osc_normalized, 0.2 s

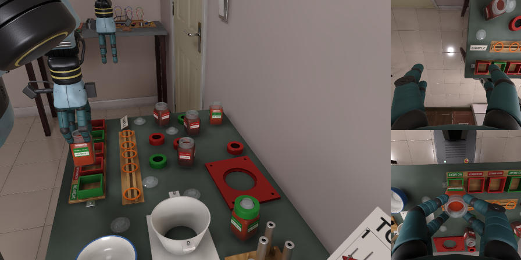R 278 -6 183, 0 0 -100, 2 100 0, 23, tips 19 -19 130, 19 20 130, -19 20 130, -19 -20 130. L 354 462 237, 0 0 -100, 0 -100 0, 112, tips 19 66 131, 19 -66 131, -19 -66 131, -19 66 131. Base. Camera 392 -636 538, 22 83 -51, 97 -25 2

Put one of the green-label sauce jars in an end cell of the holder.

[-0.004, -0.001, -0.069, 0.000, 0.000, 0.000, 0.85, 0.000, 0.000, 0.000, 0.000, 0.000, 0.000, 0.000, 0.000, 0.000, 0.000, 0.000, 0.000, -0.002, 0.002, 0.000, 0.000, 0.000, 0.000, -1.00, 0.000, 0.000, 0.000, 0.000, 0.000, 0.000, 0.000, 0.000, 0.000, 0.000, 0.000, 0.000, 0.000, 0.000, 0.000]
